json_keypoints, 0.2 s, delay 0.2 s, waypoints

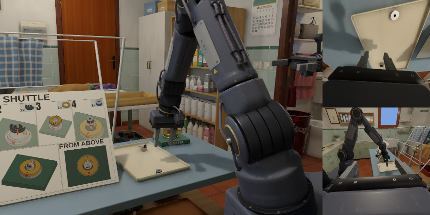R 393 -108 353, -12 99 -7, 99 13 7, 110. L 466 305 76, 27 6 -96, -6 100 4, 44. Base. Camera -419 523 385, 95 -23 -20, -23 -97 1
{"right": {"points": [407.4, -226.8, 361.1, 328.3, -116.3, 348.3, 456.9, -99.7, 357.1]}, "left": {"points": [434.0, 298.2, 191.5, 464.3, 336.8, 77.4, 468.0, 272.9, 74.7]}, "base": [0.0, 0.0, 0.000]}

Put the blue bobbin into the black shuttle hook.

{"right": {"points": [407.8, -226.9, 360.8, 328.8, -116.3, 348.0, 457.4, -99.8, 356.9]}, "left": {"points": [353.7, 329.4, 174.8, 381.5, 368.2, 60.2, 390.2, 304.8, 58.7]}, "base": [0.5, -0.1, 0.000]}
